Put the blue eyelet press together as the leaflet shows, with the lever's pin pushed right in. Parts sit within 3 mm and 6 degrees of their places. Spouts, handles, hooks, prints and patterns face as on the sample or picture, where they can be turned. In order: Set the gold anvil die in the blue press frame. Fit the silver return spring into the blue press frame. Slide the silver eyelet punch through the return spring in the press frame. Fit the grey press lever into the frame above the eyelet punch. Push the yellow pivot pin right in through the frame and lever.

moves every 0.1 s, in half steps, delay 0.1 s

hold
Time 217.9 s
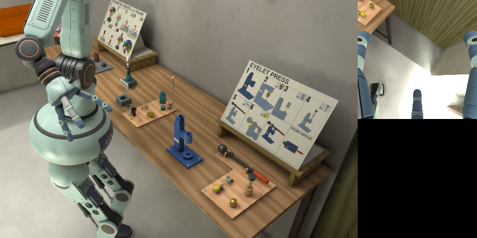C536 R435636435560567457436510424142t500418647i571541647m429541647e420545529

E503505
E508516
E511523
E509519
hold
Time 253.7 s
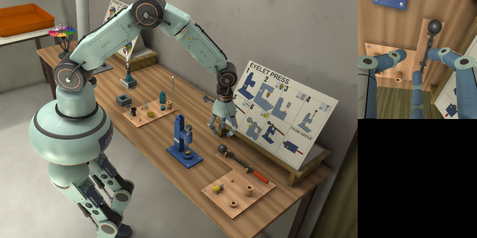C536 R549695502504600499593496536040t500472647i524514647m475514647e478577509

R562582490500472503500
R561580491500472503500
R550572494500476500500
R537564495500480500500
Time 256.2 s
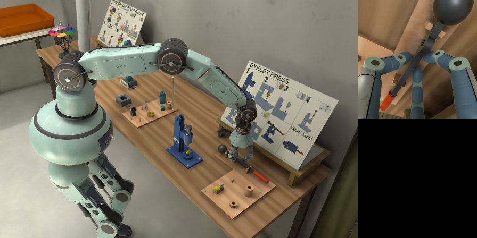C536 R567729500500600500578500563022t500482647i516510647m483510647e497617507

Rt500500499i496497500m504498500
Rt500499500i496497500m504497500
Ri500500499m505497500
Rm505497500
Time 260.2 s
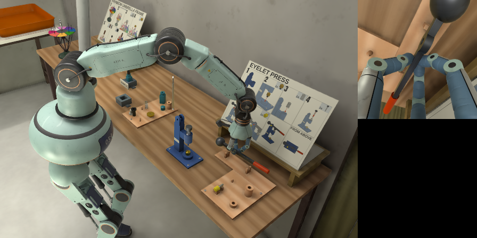C536 R564717501500600500579500562003t500485646i507505643m498505645e494607507

R440420516500504503500
R432418519500504503500
R426418522500504500500
R422418523
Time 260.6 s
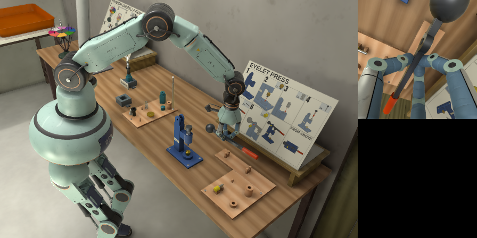C536 R550701505500600500580500560003t500485646i507505643m498505645e485587509

R418424521500502500500
R413432523500502500500
R408444526
R403456527501502504500
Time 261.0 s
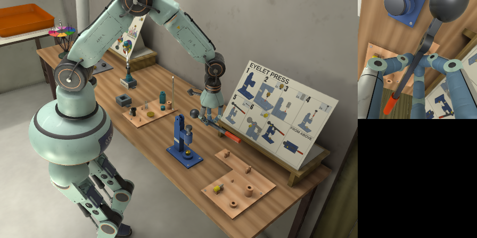C536 R532686510502600500581499558003t500485646i507505643m498505645e469568512

R409474524
R420490521501500507500
R443506516500500508500
R466514511500500508500
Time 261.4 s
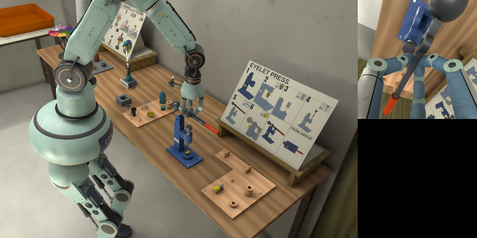C536 R514682515499600501582501558003t500485646i507505643m498505645e456557514

R484510504
hold
hold
hold
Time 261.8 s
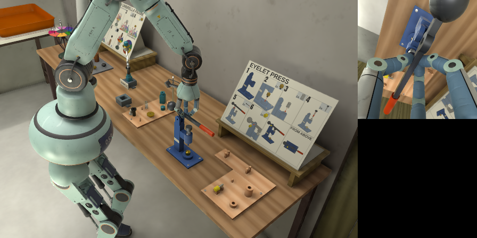C536 R511684516496600501582503558003t500485646i507505643m498505645e455557514

R501502501
R501504501
R501506501
R500506500
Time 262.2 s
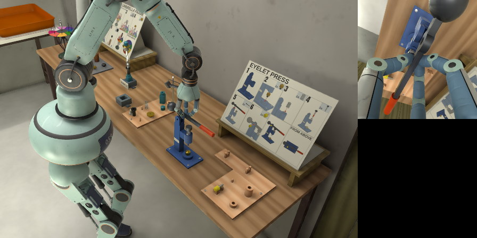C536 R511685516496600501582503558003t500485646i507505643m498505645e456558514

R500508500
R500508500
R500506500
hold
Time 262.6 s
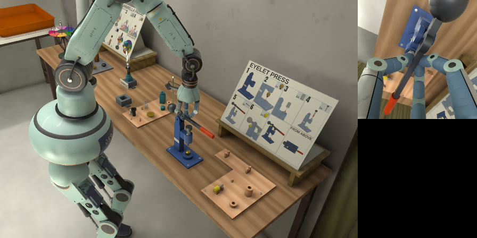C536 R511687516496600501582503558003t500485646i507505643m498505645e457559514

hold
hold
R499506499
R499516499
R500520500
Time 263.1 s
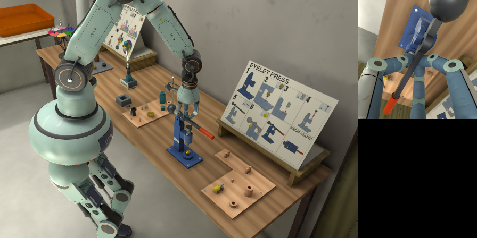C536 R511688516496600501582503558003t500485646i507505643m498505645e458559514

R500520500
R500516500
R500512500
hold
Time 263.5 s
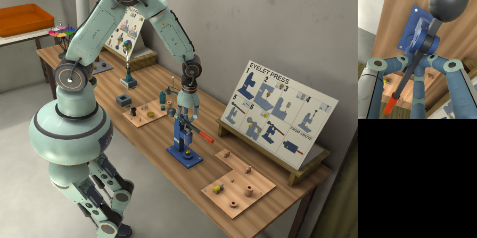C536 R511692516496600501582503558003t500485646i507505643m498505645e461561514

hold
R500502500t500521488i479487484m522484480
Rt500507497i492495496m508494495
Rt500499500i501500500m499500500
Rt500497500i503502500m498501500
Ri501501499m498501499
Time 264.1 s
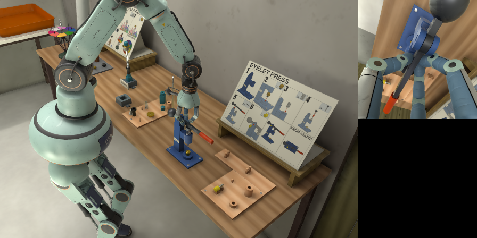C536 R511693516496600501582503558006t500484646i508506644m497506645e462562514

hold
hold
hold
R503490494501500499500t500496500i504501501m493503501
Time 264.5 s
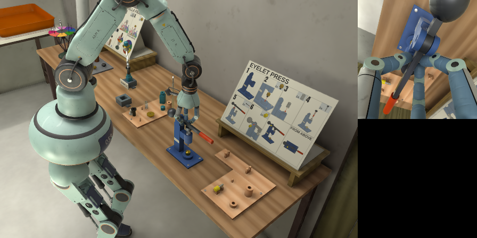C536 R511693516496600501582503558010t500482646i509507643m494507645e462562514

R507476490t500493500i509504502m487505501
R507462485502500493500i511505503m486505502
R506456475502500490500
R501454449503504489500
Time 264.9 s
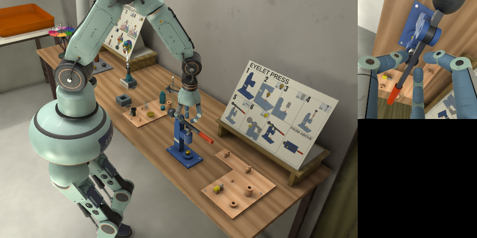C536 R512687513499600502582500558028t500475646i518511646m482512646e458559513

R497460422504508490500m497500500
R501482404504510490500i501501500
R514506397504508493500m499500500
R528532403504506496500
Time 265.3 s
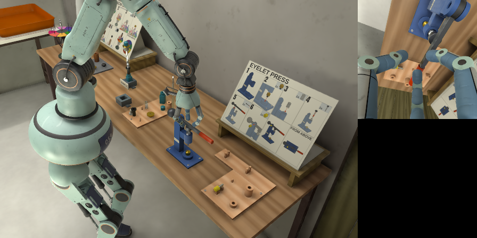C536 R513681496507600505584492553033t500475646i521512646m479512646e451555507

R538552410
R542562417503500497500
R542568423504496496500
R543574430503494494500
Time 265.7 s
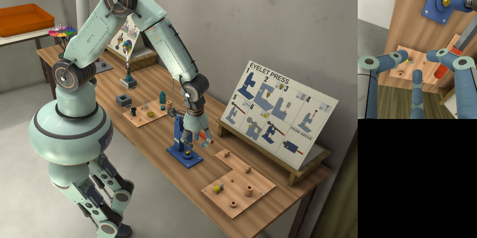C536 R521692477509599508585488552034t500475646i521513646m478512647e461564496

R546576436502494493500
R549580441500492492500
R547580446502490490500
R543578453502490490500
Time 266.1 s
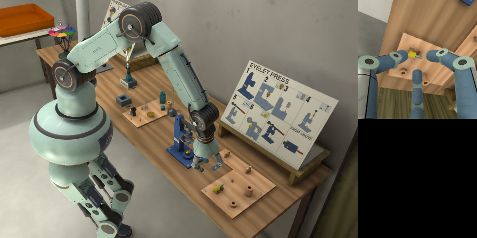C536 R531708463512599511581484556034t500475646i521513646m478512647e473579485

R536568465500492492500
R523554483500494494500
R511538497500494497500
R506520503
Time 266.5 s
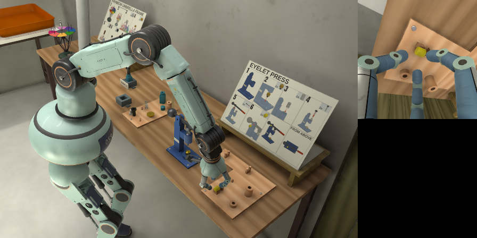C536 R537722457516598513577480561034t500475646i521513646m478512647e480594478

hold
hold
hold
R501512501
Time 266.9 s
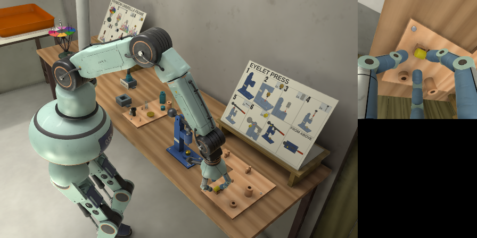C536 R538723457516598513576479561034t500475646i521513646m478512647e481596477

R503522503
R503526503
R503524503500502500500
R503524503
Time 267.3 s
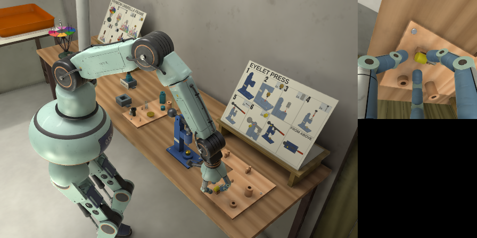C536 R538727457516598513576479561034t500475646i521513646m478512647e482599477

R503520503
hold
hold
R500500500
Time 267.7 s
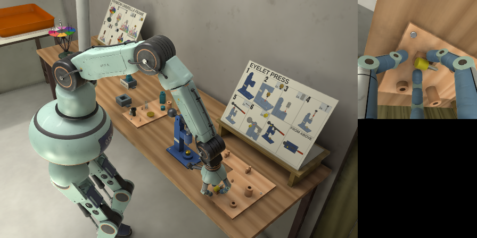C536 R539731458516598513577479561034t500475646i521513646m478512647e483602477

Rt500504500i497498500m504498500
hold
Ri497498500m504498500
Rt500504500i496498500m504497500
Ri496498500m504497500
